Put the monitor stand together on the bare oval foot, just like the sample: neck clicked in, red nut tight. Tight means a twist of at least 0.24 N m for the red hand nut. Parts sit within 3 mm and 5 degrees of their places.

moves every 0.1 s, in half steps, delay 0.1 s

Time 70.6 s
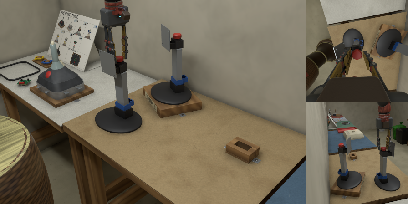C529 R464606538500600499565500576042e423479460

R499496496500380500500
R501496498500380500500
R501498498500380500500
R501498498500380500500
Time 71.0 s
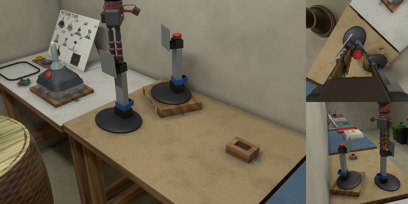C529 R464606538500600499486501599042e423479460

R501498496500380500500
R501496496502406501500
R501496496502450501500
hold
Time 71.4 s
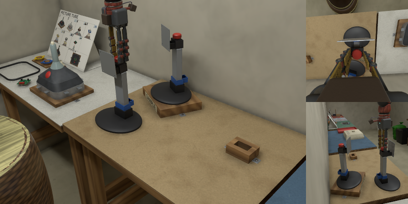C529 R464606538500600500424500565042e423479460

Re508504517
R499496498500502500480
hold
hold
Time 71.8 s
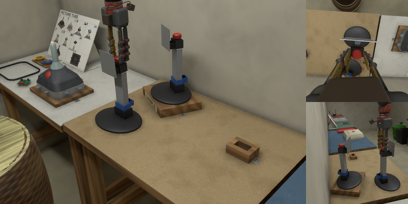C529 R464606538500600500423500564042e423479460

hold
hold
R501496496
hold
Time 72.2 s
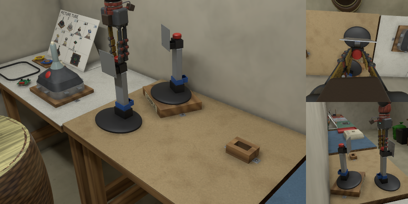C529 R464606538500600500423500564035e423478460

hold
hold
hold
hold
